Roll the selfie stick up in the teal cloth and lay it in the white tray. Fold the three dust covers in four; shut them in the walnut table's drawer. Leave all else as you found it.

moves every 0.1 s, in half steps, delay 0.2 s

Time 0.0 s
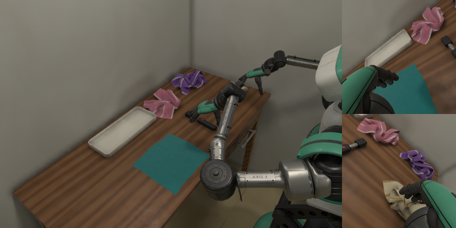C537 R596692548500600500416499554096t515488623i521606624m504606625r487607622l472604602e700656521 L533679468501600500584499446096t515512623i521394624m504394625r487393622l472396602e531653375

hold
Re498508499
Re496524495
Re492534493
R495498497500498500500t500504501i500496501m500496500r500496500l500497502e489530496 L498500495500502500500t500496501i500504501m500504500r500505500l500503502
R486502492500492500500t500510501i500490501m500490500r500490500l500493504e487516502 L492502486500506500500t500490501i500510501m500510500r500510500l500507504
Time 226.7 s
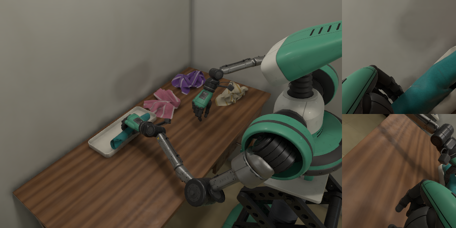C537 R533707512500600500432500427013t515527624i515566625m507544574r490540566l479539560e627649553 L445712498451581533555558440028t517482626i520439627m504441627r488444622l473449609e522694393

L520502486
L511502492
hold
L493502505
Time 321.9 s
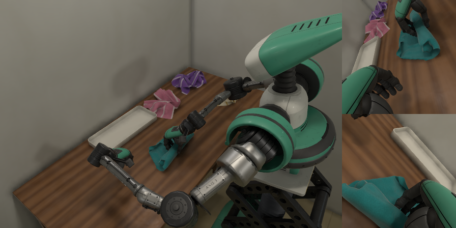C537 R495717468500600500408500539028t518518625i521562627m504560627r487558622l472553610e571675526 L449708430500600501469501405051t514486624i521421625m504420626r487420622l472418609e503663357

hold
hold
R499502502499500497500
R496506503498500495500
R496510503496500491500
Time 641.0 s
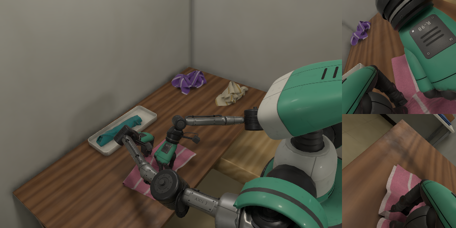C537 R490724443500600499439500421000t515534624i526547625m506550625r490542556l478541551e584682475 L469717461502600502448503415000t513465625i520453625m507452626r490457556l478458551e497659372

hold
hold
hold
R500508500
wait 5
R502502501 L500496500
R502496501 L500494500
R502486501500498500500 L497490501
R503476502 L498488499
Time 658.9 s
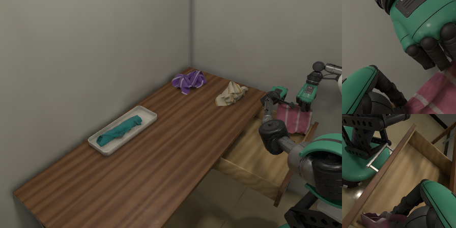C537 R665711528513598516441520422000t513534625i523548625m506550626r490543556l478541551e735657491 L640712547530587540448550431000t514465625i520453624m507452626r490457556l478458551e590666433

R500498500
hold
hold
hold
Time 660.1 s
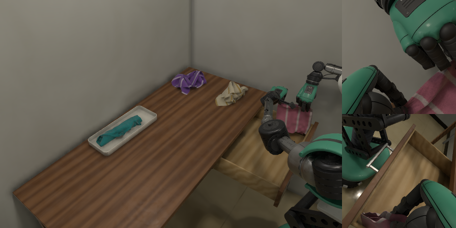C537 R665710528513598516441520422000t513534625i523548625m506550626r490543556l478541551e735657491 L640711547530587540448550431000t514465625i520453624m507452626r490457556l478458551e590666433

R486518480504500497500 L486518480
R481522476505500496500 L483522477
R481526473505500496500 L481526473501500498500
R479526472506498497500 L479528472
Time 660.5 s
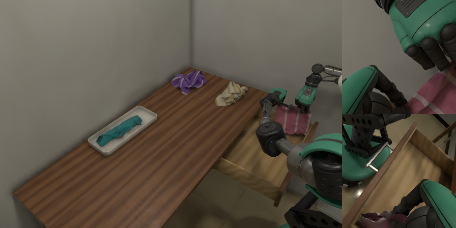C537 R663713526514597518441522422000t513534625i523548625m506550626r490543556l478541551e735658491 L639714545530587540448550431000t514465625i520453624m507452626r490457556l478458551e586668432

R479528472506498497500 L479528472
R477526471504500497500 L479528472
R478526469504500497500 L479526472
R479526472504500497500 L479526472501500498500e473516475
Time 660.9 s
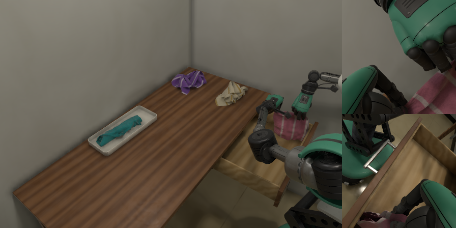C537 R659719521517596522442528423000t513534625i523548625m506550626r490543556l478541551e733662491 L634720539530586540448550431000t514465625i520453624m507452626r490457556l478458551e579673427

R480526470504500497500 L479526472
R479524472506500497500 L479526472503500499500
R478526469 L480526470
R479526472504500497500 L479526472
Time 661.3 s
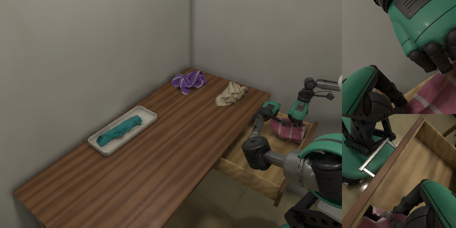C537 R654725515519595524443531424000t513534625i523548625m506550626r490543556l478541551e731666490 L630726533531586541449551431000t514465625i520453624m507452626r490457556l478458551e573677422

R480526470505500496500 L479526472501500498500
R479526472506500497500 L479526472
R481526473 L481526473501502498500
R481526473504500497500 L481526476
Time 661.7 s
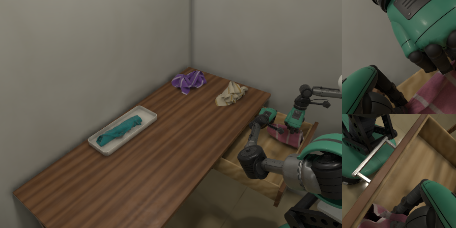C537 R649731508522593528444536425000t513534625i523548625m506550626r490543556l478541551e727673489 L625732526532585542449553432000t514465625i520453624m507452626r490457556l478458551e569683413

R482524474504500497500 L483526477503500499500
R483524477504500497500 L484524480
R485524478504500497500 L484524480
R486524480504500497500 L484524480501500498500
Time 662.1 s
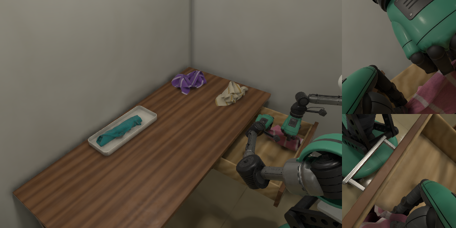C537 R645736503524592531444539426000t513534625i523548625m506550626r490543556l478541551e725676489 L621737521532584543449554433000t514465625i520453624m507452626r490457556l478458551e568687409

R487524479504500497500 L486524480
R485524478504500497500 L486526480
R484524480504500497500 L484524480
R484524480504500497500 L484524480503500499500
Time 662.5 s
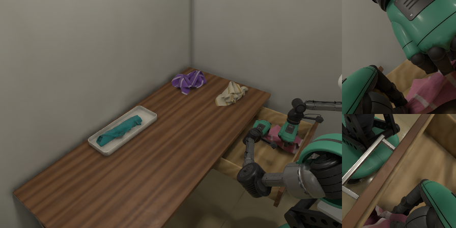C537 R642742499526591533445542428000t513534625i523548625m506550626r490543556l478541551e721681488 L618743517533584543449554433000t514465625i520453624m507452626r490457556l478458551e569692404

R486524480504500497500 L486524480e504512481
R487522479504500497500 L486524480
R487518481 L486520483
R490516485503498499500 L489518487501500498500
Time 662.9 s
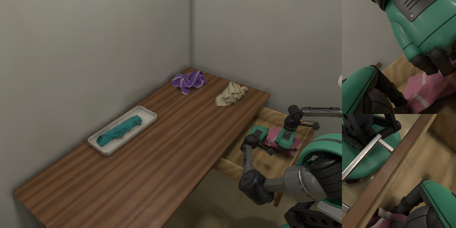C537 R638748494528589536446545429000t513534625i523548625m506550626r490543556l478541551e716686486 L614749512533583544450556434000t514465625i520453624m507452626r490457556l478458551e570695398

R493510492 L493512492
R497506496 L497504496
L498500499
R501500498
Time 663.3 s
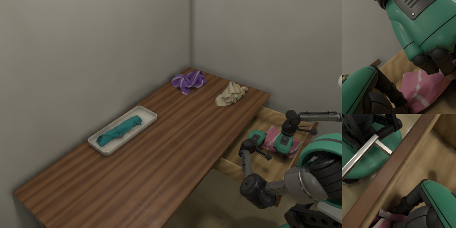C537 R636751491528588537447547429000t513534625i523548625m506550626r490543556l478541551e715688485 L612752510534583545450556434000t514465625i520453624m507452626r490457556l478458551e571697397

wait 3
R499500497 L500500500
R499502497503500499500 L499502497
R497506496 L497506496
R496506495 L496508495
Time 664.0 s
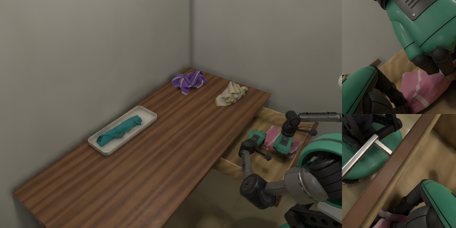C537 R636751491528588537447547429000t513534625i523548625m506550626r490543556l478541551e714688485 L612752509534583545450556434000t514465625i520453624m507452626r490457556l478458551e571697396

R496508495501500498500 L496508495
R494508494 L497510494
R495508493503500499500 L497510494
R497508494 L497510494
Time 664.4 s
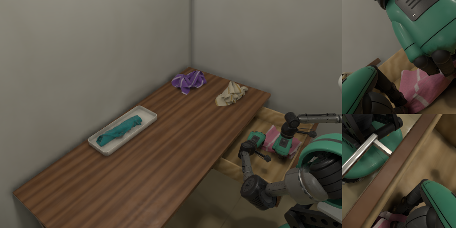C537 R635753490529588538447548430000t513534625i523548625m506550626r490543556l478541551e713689484 L612754509534583545450556434000t514465625i520453624m507452626r490457556l478458551e571698396

R498508495503500499500 L496510495
R500500500500500500500 L500500500500500500500
L503498504
R501496503500500500500 L501500503
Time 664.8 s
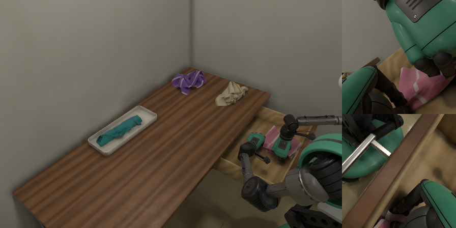C537 R635754489530587540448550431000t513534625i523548625m506550626r490543556l478541551e712690484 L611755507534582545450557434000t514466625i520453624m507452626r490457556l478458551e572698395

hold
hold
hold
Lm497515491
